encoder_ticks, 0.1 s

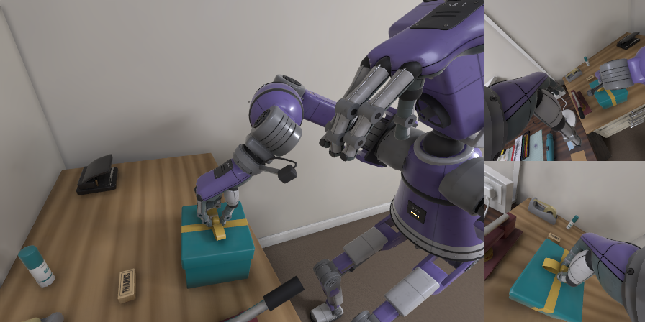R joints 146 26 -100 89 72 -78 76, 637 -68 120, 0 0 -100, 98 -18 0, 3, tips 15 34 124, 16 59 125, 7 45 62, -11 43 56. L joints 163 29 -72 90 90 -108 61, 492 80 368, 0 0 -100, -100 0 0, 96, tips 15 12 123, 21 -106 124, 4 -106 125, -13 -107 122. Torso joints 273. Camera 730 244 465, -35 -78 -52, -93 36 8
3707,2345,907,3065,2866,1155,2913,3,15,34,124,16,59,125,7,45,62,-11,43,56,3902,2378,1232,3069,3072,816,2740,96,15,12,123,21,-106,124,4,-106,125,-13,-107,122,273

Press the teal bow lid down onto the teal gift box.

3700,2346,905,3069,2859,1158,2918,0,18,52,118,19,43,118,7,45,62,-11,43,55,3902,2378,1232,3069,3072,816,2740,96,15,12,123,21,-106,124,4,-106,125,-13,-107,122,273
